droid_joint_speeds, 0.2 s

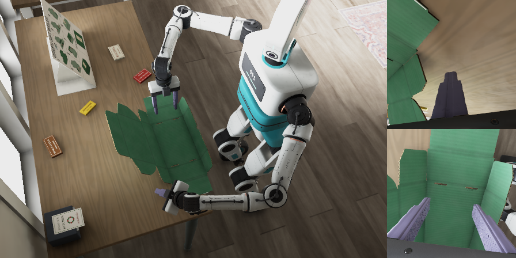R joints 91 36 -89 96 95 -84 -30, 479 -119 120, 0 14 -99, -100 -1 0, 80. L joints 58 48 -62 71 103 -56 -29, 615 229 36, 33 -60 -73, 65 71 -29, 0. Torso joints 341. Base. Camera 754 818 1514, -22 -48 -85, -94 33 6

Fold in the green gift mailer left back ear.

[-0.09, -0.43, 0.06, -0.16, 0.02, 0.25, 0.20, 0.36, 0.02, -0.23, -0.14, 0.11, -0.38, 0.14, 0.42, 1.00, -0.006, 0.000, 0.000, 0.00]
